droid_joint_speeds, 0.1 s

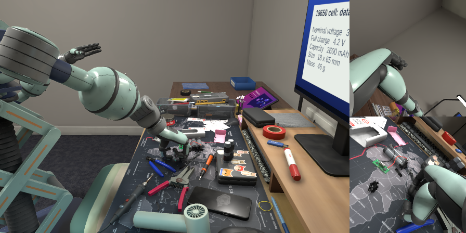R joints 48 99 -81 106 -137 35 -107, 399 -606 -3, -1 0 -100, 84 -54 -1, 8, tips 17 30 106, 18 64 108, 6 43 74, -10 40 66. L joints 6 22 -17 141 13 -31 101, 471 69 304, 37 -91 17, -89 -40 -20, 96, tips 15 12 123, 21 -106 124, 4 -106 125, -13 -107 122. Torso joints 285. Camera -92 -1129 433, 64 68 -36, 73 -69 -2

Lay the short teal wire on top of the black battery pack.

[0.00, 0.00, 0.00, 0.00, 0.00, 0.00, 0.00, 0.97, 0.000, 0.040, 0.000, 0.000, -0.048, 0.000, 0.000, 0.000, 0.000, 0.000, 0.000, 0.000, 0.00, 0.00, 0.00, 0.00, 0.00, 0.00, 0.00, 0.00, 0.000, 0.000, 0.000, 0.000, 0.000, 0.000, 0.000, 0.000, 0.000, 0.000, 0.000, 0.000, 0.000]
